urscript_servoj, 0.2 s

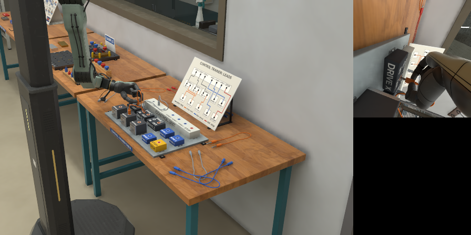R joints -58 8 61 -74 -89 37, 458 158 83, 22 -91 -36, 98 22 4, 1, tips 23 41 128, 25 68 131, 8 54 75, -13 52 67. Torso joints 774. Base. Camera -532 -1848 1078, 47 76 -44, 85 -52 1
servoj([-1.0071, 0.1319, 1.0579, -1.2832, -1.5599, 0.6519])
rq_move(252)
set_thumb([0.023, 0.041, 0.128])
set_index([0.025, 0.068, 0.131])
set_middle([0.008, 0.054, 0.075])
set_ring([-0.013, 0.052, 0.067])
set_torso([0.774])
set_base([0.000, 0.000, 0.0000])

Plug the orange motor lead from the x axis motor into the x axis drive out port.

servoj([-1.0070, 0.1378, 1.0349, -1.2823, -1.5553, 0.6668])
rq_move(255)
set_thumb([0.025, 0.051, 0.124])
set_index([0.027, 0.058, 0.126])
